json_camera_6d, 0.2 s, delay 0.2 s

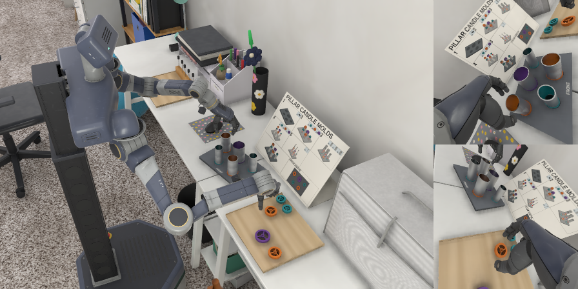R 175 208 1640, 1 76 65, 30 -62 72, 57, tips 15 10 125, 23 82 125, 7 82 125, -10 40 66, -21 39 59. L 37 -60 1927, 1 76 65, -99 -6 9, 55, tips 15 -12 125, 24 -82 125, 6 -81 125, -10 -41 61, -22 -40 54. Base. Camera 1323, -1 -76 -65
{"right": {"position": [0.175, 0.208, 1.640], "rotation": [-0.953, -0.190, 0.237, 0.304, -0.620, 0.724], "gripper": 0.057, "thumb": [0.015, 0.010, 0.125], "index": [0.023, 0.082, 0.125], "middle": [0.007, 0.082, 0.125], "ring": [-0.010, 0.040, 0.066], "little": [-0.021, 0.039, 0.059]}, "left": {"position": [0.037, -0.060, 1.927], "rotation": [-0.103, 0.650, -0.753, -0.995, -0.057, 0.087], "gripper": 0.055, "thumb": [0.015, -0.012, 0.125], "index": [0.024, -0.082, 0.125], "middle": [0.006, -0.081, 0.125], "ring": [-0.010, -0.041, 0.061], "little": [-0.022, -0.040, 0.054]}, "base": [0.000, 0.000, 0.000]}

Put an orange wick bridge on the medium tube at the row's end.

{"right": {"position": [0.208, 0.221, 1.666], "rotation": [-0.995, -0.054, 0.080, 0.096, -0.643, 0.760], "gripper": 0.057, "thumb": [0.015, 0.010, 0.125], "index": [0.023, 0.082, 0.125], "middle": [0.007, 0.082, 0.125], "ring": [-0.010, 0.040, 0.066], "little": [-0.021, 0.039, 0.059]}, "left": {"position": [-0.013, -0.120, 1.955], "rotation": [-0.094, 0.643, -0.760, -0.995, -0.051, 0.080], "gripper": 0.055, "thumb": [0.015, -0.012, 0.125], "index": [0.024, -0.082, 0.125], "middle": [0.006, -0.081, 0.125], "ring": [-0.010, -0.041, 0.064], "little": [-0.021, -0.039, 0.060]}, "base": [0.000, 0.000, 0.000]}
